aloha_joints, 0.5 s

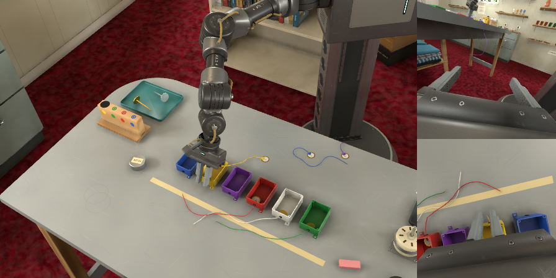R joints 100 60 -118 63 -58 -2 -47, 600 -664 891, 31 -23 -92, -60 -80 0, 16. L joints 52 38 -99 69 -8 60 -142, 474 137 744, -14 -98 -13, -99 14 -3, 110. Torso joints 698. Camera 1514 -609 2062, -68 -2 -73, 7 99 -8
[0.905, 0.668, -1.722, 1.209, -0.134, 1.044, -2.486, 1.00, 1.747, 1.040, -2.052, 1.101, -1.017, -0.040, -0.829, 0.15, 0.698]

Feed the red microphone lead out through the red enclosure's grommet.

[0.904, 0.667, -1.723, 1.207, -0.134, 1.045, -2.486, 1.00, 1.713, 1.034, -2.087, 1.103, -0.953, -0.034, -0.803, 0.00, 0.698]
